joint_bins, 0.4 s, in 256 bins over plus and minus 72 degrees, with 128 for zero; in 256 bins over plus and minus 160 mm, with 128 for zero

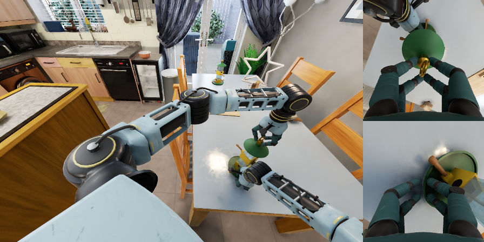R joints 73 1 -114 63 70 -49 50, 515 46 21, 26 13 -96, 86 42 29, 12, tips 19 -14 131, 19 14 131, -19 15 131, -19 -14 131. L joints 86 13 -81 58 79 -91 -53, 598 76 263, 8 0 -100, 12 99 1, 15, tips 19 16 130, 19 -16 131, -19 -5 127, -19 6 127. Torso joints 755. Base. Head 49 43. Camera 106 62 690, 48 55 -69, 75 -66 0

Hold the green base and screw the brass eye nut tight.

128 128 128 128 128 128 128 29 128 128 128 128 128 128 128 127 128 128 128 128 127 128 130 129 133 127 42 2 128 128 128 128 128 128 128 128 128 128 128 128 128 128 128 128 128 128
